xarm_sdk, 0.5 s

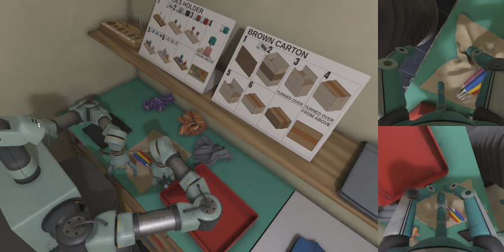R 415 -135 100, 0 0 -100, -46 89 0, 10, tips 0 -13 147, 11 7 147, -11 7 147. L 336 72 36, -3 0 -100, 45 89 -2, 112, tips 0 64 146, 55 -32 147, -55 -32 147. Base. Camera 47 -579 1043, 53 46 -71, 70 -71 6
right.set_servo_cartesian([415.2, -135.4, 99.6, 180.0, 0.3, -152.6])
right.set_gripper_position(63)
right.move_thumb(0.0, -13.3, 146.8)
right.move_index(11.4, 6.6, 146.7)
right.move_middle(-11.4, 6.8, 147.0)
left.set_servo_cartesian([336.3, 72.2, 36.2, -179.1, -1.4, 153.4])
left.set_gripper_position(668)
left.move_thumb(0.0, 64.1, 146.3)
left.move_index(55.2, -31.9, 146.7)
left.move_middle(-55.1, -31.8, 146.8)
base.move(0.0, 0.0, 0.0)

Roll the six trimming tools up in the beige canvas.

right.set_servo_cartesian([415.2, -135.2, 99.6, 180.0, 0.3, -152.6])
right.move_thumb(0.0, -13.7, 146.3)
right.move_index(11.7, 6.4, 146.5)
right.move_middle(-11.9, 6.9, 146.5)
left.set_servo_cartesian([332.3, 69.7, 32.7, -179.1, -1.4, 153.4])
left.set_gripper_position(753)
left.move_thumb(0.0, 70.2, 146.4)
left.move_index(60.6, -34.9, 146.9)
left.move_middle(-61.5, -34.8, 146.9)
base.move(0.1, 0.1, 0.0)
